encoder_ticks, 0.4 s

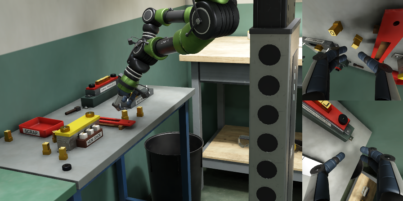R joints 16 1 86 25 -88 25, 542 -297 111, 56 -9 -82, 50 -75 43, 37, tips 0 -28 145, 12 27 147, -12 26 146. L joints -29 -19 94 -36 -60 -45, 404 86 63, 46 -39 -80, 25 92 -30, 26, tips 0 22 145, 12 -21 147, -12 -21 146. Torso joints 833. Base. Camera -311 1343 519, 41 -86 -30, -91 -41 -6
2234,2063,3022,2338,1049,2335,37,0,-28,145,12,27,147,-12,26,146,1715,1828,3121,1637,1367,1533,26,0,22,145,12,-21,147,-12,-21,146,833,0,0,2048

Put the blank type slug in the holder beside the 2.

2234,2063,3022,2338,1049,2335,37,0,-28,146,12,27,147,-12,26,146,1712,1843,3060,1619,1398,1572,15,0,17,145,12,-14,147,-12,-15,146,833,0,0,2048
